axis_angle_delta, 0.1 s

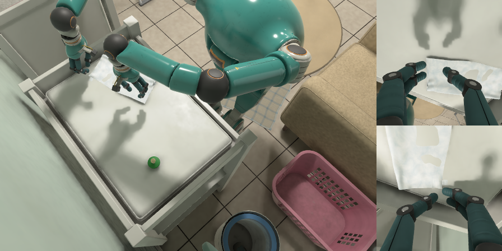R 577 -311 968, 4 -2 -100, 88 47 3, 12, tips 0 -11 145, 12 14 146, -12 22 147. L 504 -103 977, -1 1 -100, 45 -90 -2, 32, tips 0 16 148, 12 -34 147, -12 -33 146. Camera 686 422 1837, -26 -30 -92, -76 65 0

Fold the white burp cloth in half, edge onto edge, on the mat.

right position: 0.0 0.0 0.0; gripper: 1.3; thumb: 0.0 0.0 0.0; index: 0.0 0.7 0.1; middle: 0.0 -0.2 0.0
left position: 0.0 0.0 0.0; gripper: 3.2; thumb: 0.0 0.0 0.0; index: 0.0 0.0 0.0; middle: 0.0 0.0 0.0
